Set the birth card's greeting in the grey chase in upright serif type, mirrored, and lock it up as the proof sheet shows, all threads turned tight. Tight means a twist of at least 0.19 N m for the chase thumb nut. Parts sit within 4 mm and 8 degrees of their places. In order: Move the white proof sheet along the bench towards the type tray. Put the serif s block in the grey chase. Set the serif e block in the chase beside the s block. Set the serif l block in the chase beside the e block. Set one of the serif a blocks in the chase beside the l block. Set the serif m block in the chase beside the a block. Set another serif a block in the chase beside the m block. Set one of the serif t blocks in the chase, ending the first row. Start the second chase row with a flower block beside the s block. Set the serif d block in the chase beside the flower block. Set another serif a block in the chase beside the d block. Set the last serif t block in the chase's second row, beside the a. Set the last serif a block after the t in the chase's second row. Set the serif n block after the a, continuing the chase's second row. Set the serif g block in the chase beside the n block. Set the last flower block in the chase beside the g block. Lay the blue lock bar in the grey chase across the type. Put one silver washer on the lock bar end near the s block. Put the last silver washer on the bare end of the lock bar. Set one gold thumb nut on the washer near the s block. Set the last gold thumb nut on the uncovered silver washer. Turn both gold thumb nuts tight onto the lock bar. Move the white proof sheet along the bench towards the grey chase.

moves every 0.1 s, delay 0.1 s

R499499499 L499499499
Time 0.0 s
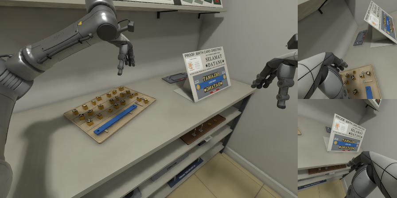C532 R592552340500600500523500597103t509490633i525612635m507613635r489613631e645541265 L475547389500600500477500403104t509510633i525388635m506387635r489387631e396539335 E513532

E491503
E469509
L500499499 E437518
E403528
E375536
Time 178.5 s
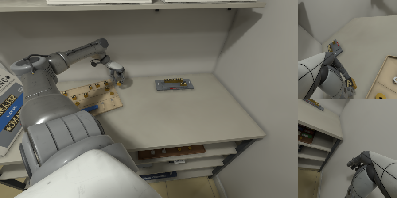C543 R632619235500600500542500591103t509490633i525612635m506613635r489613631e595631158 L452628429499600499400499495010t515469634i517433636m507452568r489454560e398564350 E550543

L559497526502473499500t502482495e520496517
L561498522502472500500t502482495
L562498518502471500500t502482495
L564498513503471499500t502482495
L565497508503471499500t502482495
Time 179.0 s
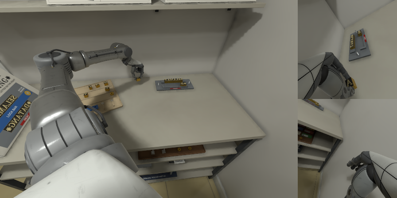C543 R632619235500600500542500591103t509490633i525612635m506613635r489613631e594631158 L483628442498600498415497447010t515469634i517433636m507452568r489453560e410563360 E550543

L566498503502471499500t502482495e534532516
L567498499502471499500t502482495e543542516
L567498495503471499500t502482495e550541515
L567496491503471500500t502482495
L566497489502471500500t502482495
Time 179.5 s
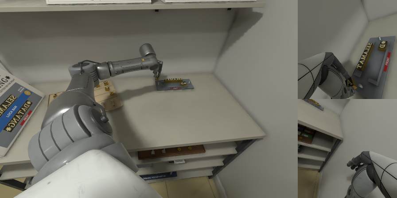C543 R632619235500600500542500591103t509490633i525612635m506613635r489613631e594631158 L518627443500600499454499411010t515469634i517433636m507452568r489453560e430578368 E550543

L565497488501471500500t502482495
L561498489501474500500t502482495
L554499490501477501500t502482495
L541503491501482501500t502482495
L526509493501489501500t502482495
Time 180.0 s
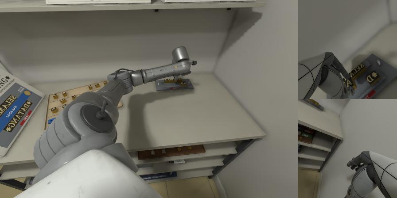C543 R631619235500600500542500591103t509490633i525612635m506613635r489613631e594631158 L548627438501600499500499400010t515469634i517433636m507452568r489453560e465590372 E550543

L513510496501495501500t502482495
L504505498501498500500t502482495
Lt502482495
Lt502482495
Lt502482495
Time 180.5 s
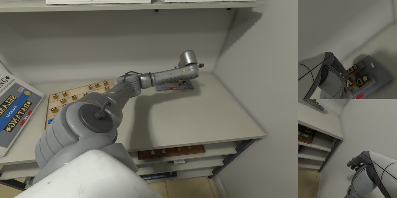C543 R631619235500600500542500591103t509490633i525612635m506613635r489613631e594631158 L553631437500600500507500400010t515469634i517433636m507452568r489453560e475593371 E550543

L500502499t502482495
L499509500500498500500t502482495
L499513500t502482495
L499513500t502482495
L500509499t502482495
L501505497t502482495
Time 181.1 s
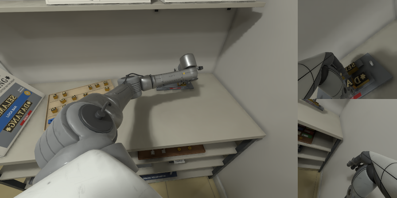C543 R631619235500600500542500591103t509490633i525612635m506613635r489613631e594631158 L553636438500600500509500400010t515469634i517433636m507452568r489453560e476595370 E550543

L502502497t502482495
L501501498t502482495
Lt502483495
Lt502483495
Lt502483495
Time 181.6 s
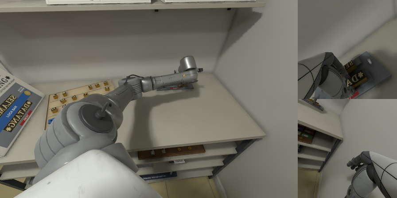C543 R631619235500600500542500591103t509490633i525612635m506613635r489613631e594631158 L553638437500600500509500400010t515468634i517433636m507452568r489453560e477596369 E550543

Lt502483495
Lt502483495
Lt501491498i501509498
Lt500501500i500501500
Li500499500
Lt500501500
Li500500499
Lt500501500i500500499
Lt499504500i500496500m500500501
Li500494500m500502504r500502505
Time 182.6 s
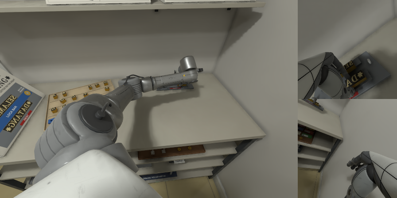C543 R631619235500600500542500591103t509490633i525612635m506613635r489613631e594631158 L553638437500600500509500400013t515470634i516430636m507452568r489453560e477596369 E550543

Li500495500m500501508
Lt500501500i500499500m500502508r500501506
Lt500499500m500500507r500501506
Lm500499504r500501505
Lm500499502r500501504
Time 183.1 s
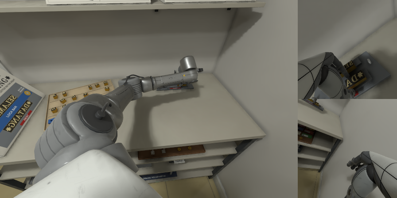C543 R631619235500600500542500591103t509490633i525612635m506613635r489613631e594631158 L554638437500600500509500400018t515474634i517425636m507454577r489455567e477596369 E550543

Lm500499502
L499493499
L498482499
L488476499500498500500e492488506
L472478499500496500500
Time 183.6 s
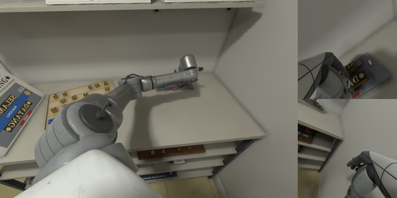C543 R631619235500600500542500591103t509490633i525612635m506613635r489613631e594631158 L553635437500600500509500400018t515473634i517425636m507453580r489456571e476595370 E550543

L454485499500494500500
L440493500500493500500
L433498500499492500500
L432500500499492500500
L433499500499492501500e449492493
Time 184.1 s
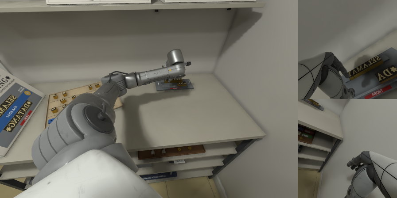C543 R631619235500600500542500591103t509490633i525612635m506613635r489613631e594631158 L529628437501600501520501402018t515473634i517425636m507453580r489456571e455593371 E550543

L432499499499491501500e449488491
L432499499499491500500e450487488
L432500499499492500500e451487485
L432499499500492501500e454484484
L433499499500492501500e457482483
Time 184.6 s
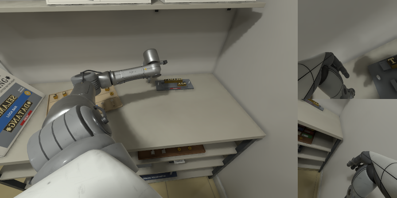C543 R632619235500600500542500591103t509490633i525612635m506613635r489613631e594632158 L494629437501600500534500406018t515473634i517425636m507453580r489456571e427587364 E550543

L434499499500491501500
L434499499500491501500
L434499499500492501500
L433498499500492500500
L433499499500491500500
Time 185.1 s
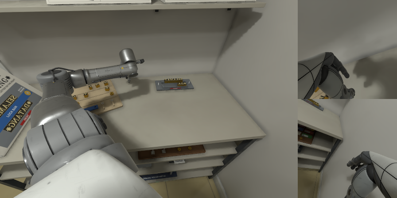C543 R632619235500600500542500591103t509490633i525612635m506613635r489613631e594631159 L459629438501600500548500412018t515473634i517425636m507453580r489456571e405578353 E550543

L434499499500491501500
L435499499500492501500
L435499499500492501500e480495479
L438500498500492501500
L446502498500493501500
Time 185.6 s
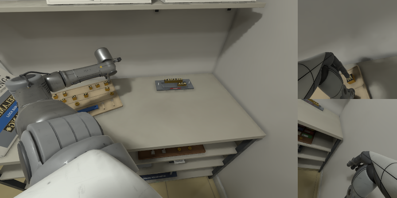C543 R632619235500600500542500591103t509490633i525612635m506613635r489613631e594631159 L424629438501600500560499420018t515473634i517425636m507453580r489456571e391575341 E550543

L460507499500495501500
L478514499500497501500
L491514499
hold
hold
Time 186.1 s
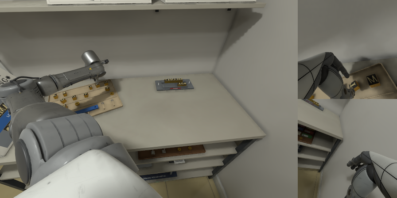C543 R632619235500600500542500591103t509490633i525612635m506613635r489613631e595631159 L406634438501600499567499425018t515473634i517425636m507453580r489456571e388578336 E550543

hold
hold
L500505499
L501511499
L501512498
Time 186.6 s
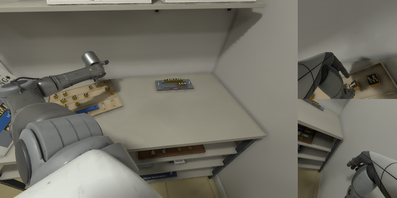C543 R632619235500600500542500591103t509490633i525612635m506613635r489613631e595631159 L406635438500600500567500425018t515473634i517425636m507453580r489456571e388578336 E550543

L500510498
L499507498
hold
L500500499
Le500497501
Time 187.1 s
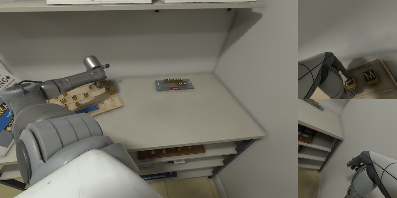C543 R632619235500600500542500591103t509490633i525612635m506613635r489613631e595631159 L406640438500600500567500425018t515473634i517425636m507453580r489456571e388581335 E550543

hold
L500498499
Lt500499500i499503500
Lt501496500i500506500
Li500506500
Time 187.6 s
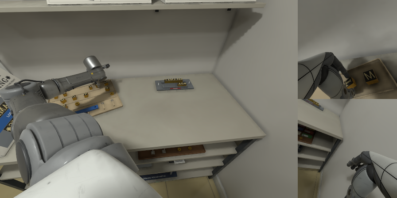C543 R632619235500600500542500591103t509490633i525612635m506613635r489613631e594632159 L406640438500600500567500425016t515472634i516427636m507453580r489456571e388580336 E550543

Lt501496500i501507500
Lt501496500i501506500
Li501506499
Lt501497500i500501499
Lt500497499i500505498
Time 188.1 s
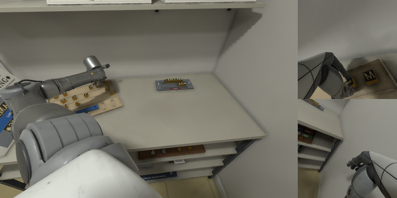C543 R632619235500600500542500591103t509490633i525612635m506613635r489613631e594632159 L406640438500600500567500425007t516468634i517435636m507453580r489456571e388580336 E550543

Lt501491497i502511497m500500497r500500498
Lt501485495i503517494r500500497
L500497499t501484495i503517494m500500496r500500497
L501487498500501500500t501484495m500500497r500500497
L504478498500502500500t501484495m500500497r500500497
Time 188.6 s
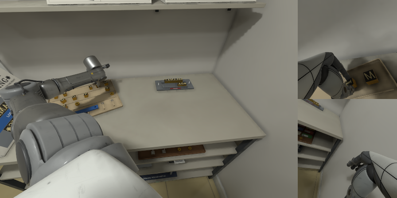C543 R632619235500600500542500591103t509490633i525612635m506613635r489613631e595631159 L406640438500600500566499425006t516467634i518437635m507452577r489456568e388580336 E550543

L519476497501507500500t501484495m500500497r500500497
L537481495500512500500t501484495m500500497r500500497
L552489493500517500500t501484495m500500497r500499497e503492507
L561496493500520500500t501484495m500500497r500499497
L564499492500522500500t501484495m500500497r500499497
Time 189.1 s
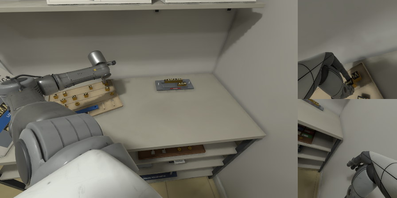C543 R632619235500600500542500591103t509490633i525612635m506613635r489613631e595631159 L423631436500600500550500413005t516466634i518437635m507452572r489456563e388576337 E550543

L565499492500523499500t502484495m500500497r500499498
L566499491500522499500t502484495m500499497
L566498492500522499500t502484495r500499499e516496519
L566498492500522499500t502484495e518496520
L565499492499522499500t502484495
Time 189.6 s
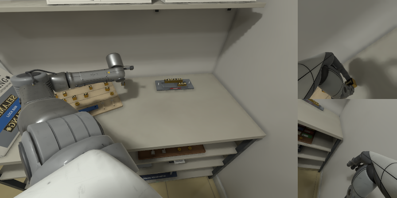C543 R632619235500600500542500591103t509490633i525612635m506613635r489613631e595631159 L458631432499600500512501401006t516466634i518437635m507451568r489454561e394575344 E550543

L565499492499522499500t502484495
L566498492500523499500t502484495
L566498492500523498500t502484495
L566498492500522498500t502484495
L566499492500522499500
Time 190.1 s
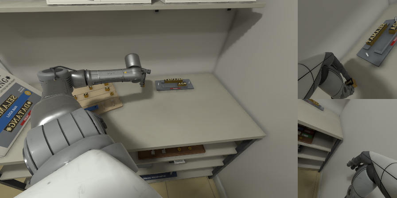C543 R632619235500600500542500591103t509490633i525612635m506613635r489613631e594631159 L492632428499600500472499404006t516466634i518437635m507451568r489454560e407577355 E550543

L566498492500522499500
L566498492500522499500
L566498492500523499500
L566499492500523499500
L566498492500522498500
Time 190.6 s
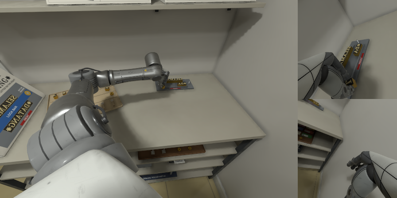C543 R632619235500600500542500591103t509490633i525612635m506613635r489613631e594631158 L526632424498600499436499423006t516466634i518437635m507451568r489454560e428585366 E550543

L566498492501522498500
L566498492501522499500
L565499492500522499500
L561500492500520499500
L548508493501516499500
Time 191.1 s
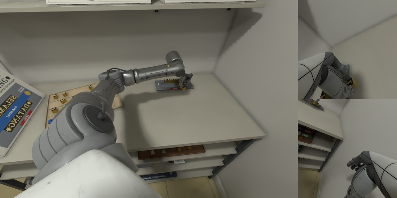C543 R631619235500600500542500591103t509490633i525612635m506613635r489613631e594631158 L560633421499600499411499454006t516466634i518437635m507451568r489454560e456589372 E550543

L532517495501511499500
L516520498
L505516499
L500509499
hold
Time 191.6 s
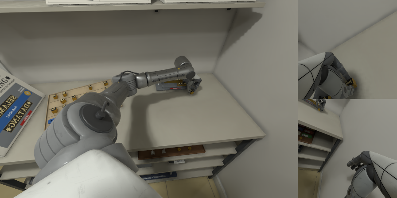C543 R631619235500600500542500591103t509490633i525612635m506613635r489613631e593632158 L572641419499600500406499466006t516466634i518437635m507451568r489454560e470592371 E550543

L499499499
hold
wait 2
L500499499500501500500t501492498i500508498
Lt500499500i500501500
Lt500501500i500499500
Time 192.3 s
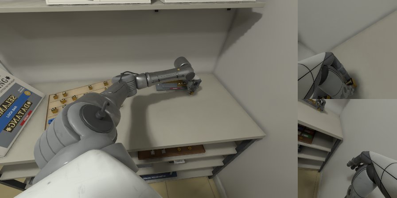C543 R631619235500600500542500591103t509490633i525612635m506613635r489613631e594632158 L572641419500600500406500467006t516467634i517436635m507451568r489454560e470593371 E550543

L499499499
Lt500501500i500499500
hold
Lt499505500i500495500m500500501r500500501
Lt499506500i499491500m500500502r500502505
Lm500502507r500501506
Lt500502500m499500506r500501506
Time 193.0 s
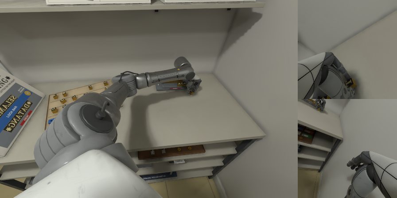C543 R631619235500600500542500591103t509490633i525612635m506613635r489613631e594632158 L572641419500600500406500467015t515472634i517430636m507451569r489454562e470593371 E550543

Lt500499500m499500507r500501506
Lm500500506
Lm500501504r500501503
Lm500501503
Lr500500501
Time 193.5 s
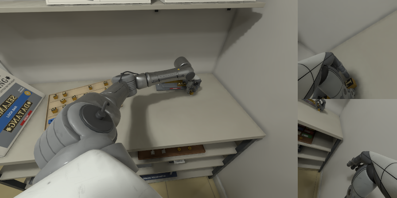C543 R631619235500600500542500591103t509490633i525612635m506613635r489613631e594632158 L572641419500600500406500467018t515473634i516425636m507453579r489457571e470593371 E550543

hold
L499494499500497500500
L499485499500492500500
L499481500500482500500
L500484500500469500500
L500491499500459500500
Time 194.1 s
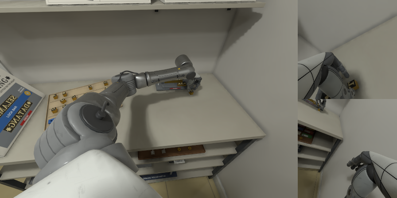C543 R631619235500600500542500591103t509490633i525612635m506613635r489613631e594632158 L572637419500600500411500454017t515473634i516425636m507453580r489456571e470593371 E550543

L500495499501454500500
L500497499501452500500
L500498499501451500500
L500499499501453501500e545506489
L500500498501456502500
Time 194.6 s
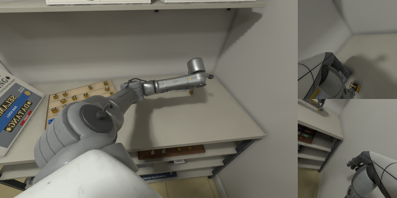C543 R631619235500600500542500591103t509490633i525612635m506613635r489613631e594631158 L572634420501600499473500404017t515473634i517425636m507453580r489456571e481600367 E550543

L500501499501463502500
L500502499500472501500
L499502499500482501500
hold
L499500499
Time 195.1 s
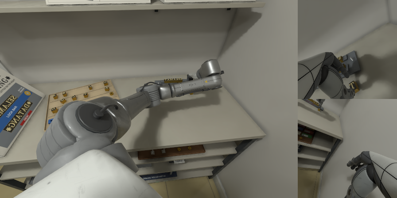C543 R631619235500600500542500591103t509490633i525612635m506613635r489613631e593631158 L572635420501600500532499405017t515473634i517425636m507453580r489456571e498601361 E550543

hold
hold
L499504498500502500500
L499510498500504500500
L499512499
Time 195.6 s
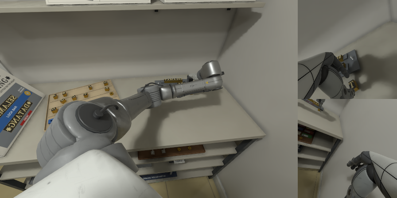C543 R631619235500600500542500591103t509490633i525612635m506613635r489613631e593631158 L572637419500600500531500405017t515473634i517425636m507453580r489456571e499601361 E550543

L498511499
L499507499
L499503499
hold
L499500500
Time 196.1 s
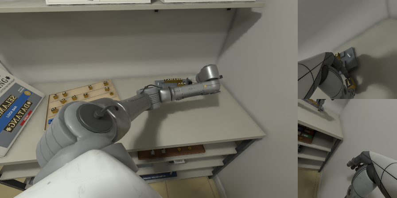C543 R631619235500600500542500591103t509490633i525612635m506613635r489613631e593631158 L572641419500600500530500404017t515473634i517425636m507453580r489456571e498604360 E550543

hold
hold
Lt500499500i500503500
Lt501496500i500506500
hold
Lt501496500i500506499
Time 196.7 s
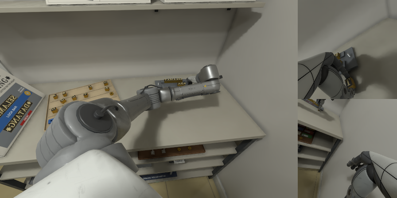C543 R631619235500600500542500591103t509490633i525612635m506613635r489613631e593631158 L572641419500600500530500404013t515471634i517429636m507453580r489456571e498604360 E550543

L499499499t501497500i500501499
Lt500498500i500505499
Lt500492498i501511498m500500498r500500498
Lt501486496i502517495m500500496r500500497
L499497499t501484495i503517494r500500497
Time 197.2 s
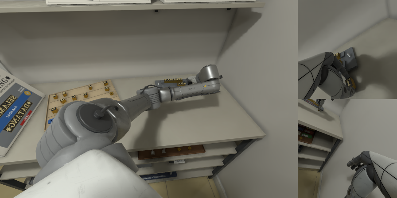C543 R631619235500600500542500591103t509490633i525612635m506613635r489613631e593631158 L572641419500600500530500404010t515469634i516432636m507453579r489456570e498604360 E550543

L499488499t501482495i503518494m500500497r500500497
L497478501t502482495i503517495m500500497r500500497e500490506
L489471507500503500500t501482495m500500497r500500497e491487511
L478470515500506500500t501482495m500500497r500500497e480487514
L467479523500509500500t501482494m500500497r500499497e469490515
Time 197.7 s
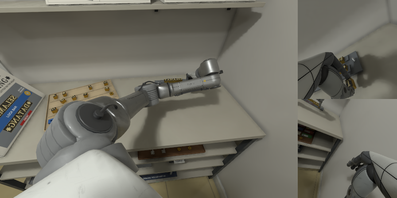C543 R631619235500600500542500591103t509490633i525612635m506613635r489613631e593631158 L569632421500600500527500404010t515469634i517433636m507453574r489456565e495601363 E550543

L460489529500510500500t501482494m500500497r500499497e461493513
L459496529500510500500t501482495m500500497r500499497e461494511
L464498526500509500500t501483495m500499497r500499498
L475504517500507500500t501483495
L485509509500504500500t501482495r500498499
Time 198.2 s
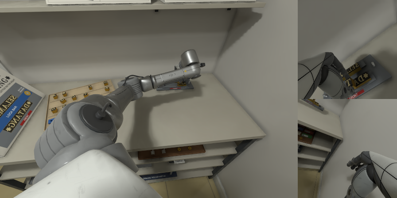C543 R631619235500600500542500591103t509490633i525612635m506613635r489613631e594631158 L551628435500600500510500401010t515469634i517433636m507452569r489455561e477597369 E550543

L493508503t501482495m500499499
Lt501482495
Lt501483495
Lt501483495
L499499500t502482495
L499505501500499499500t502482495
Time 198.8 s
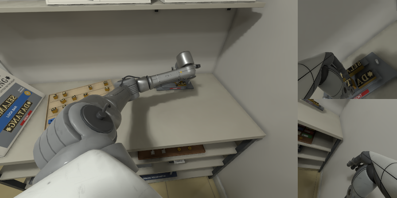C543 R631619235500600500542500591103t509490633i525612635m506613635r489613631e594631158 L548631437500600500508500400010t515469634i517433636m507451568r489453560e472598369 E550543

L499510501500498499500t502482495
L499512500500498500500t502483495
L500511499t502483495
L501508497t502483495
L502504497t502482495
